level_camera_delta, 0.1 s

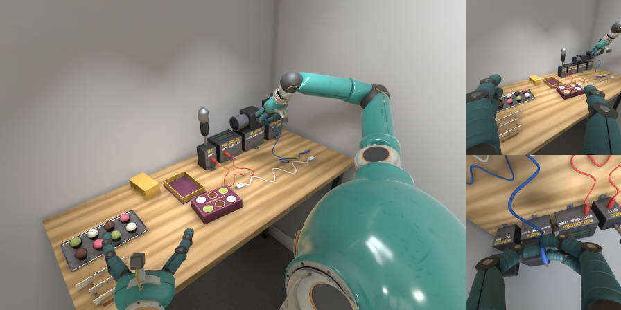R 120 478 1013, -28 83 48, -90 -5 -44, 3, tips 0 -13 130, 12 4 131, -12 10 132. L -168 412 363, -21 7 98, 98 8 20, 126, tips 0 75 145, 12 -74 147, -12 -74 147. Base. Camera 669, -1 53 85, 100 2 0

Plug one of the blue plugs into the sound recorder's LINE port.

R483535489479497486497t500506497i500494497m500493496 L500500500 B500500500
